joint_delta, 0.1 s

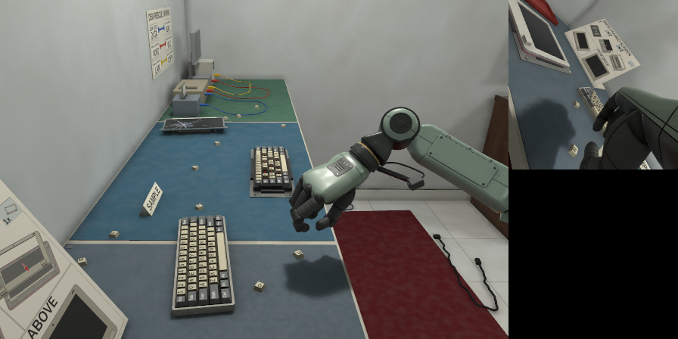R joints 49 1 111 40 -76 -65, 518 -252 68, 29 -19 -94, 93 28 23, 10, tips 22 36 129, 23 78 130, 8 53 90, -13 49 79. Torso joints 705. Base. Camera 814 379 505, -25 -88 -41, -96 27 0

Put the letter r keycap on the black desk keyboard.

R488539451474469538501t500500500i500499501m500500500r500500500 B500500500
